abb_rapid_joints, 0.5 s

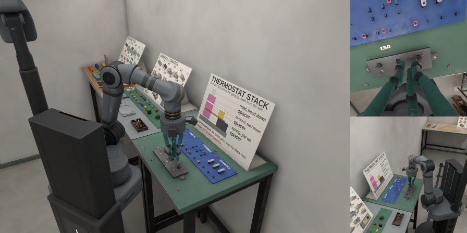R joints -42 120 6 105 -23 82 80, 238 -185 51, 1 0 -100, -4 -100 0, 19. Torso joints 585. Base. Camera -506 -617 713, 76 43 -48, 49 -87 -1
MoveAbsJ [-41.5,120.0,5.6,104.6,-23.2,82.4,80.1], vmax, fine, tool0;
g_MoveTo 19.0;
Set_torso [584.6];
Set_base [0.0,0.0,0.0];

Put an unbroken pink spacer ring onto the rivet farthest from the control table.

MoveAbsJ [-41.0,119.8,6.8,104.5,-22.7,80.7,80.5], vmax, fine, tool0;
